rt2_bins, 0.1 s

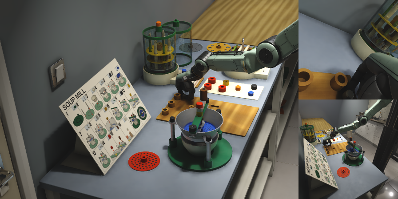R 777 -211 7, 3 -2 -100, 87 -50 4, 5, tips 22 37 128, 24 70 130, 8 52 88, -14 49 78. Base. Camera -66 1457 1059, 46 -74 -49, -87 -50 -6

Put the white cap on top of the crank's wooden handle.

0 128 128 130 128 128 128 254 128 128 128 128 127 128 128 128 127 128 128 127 128 128 128
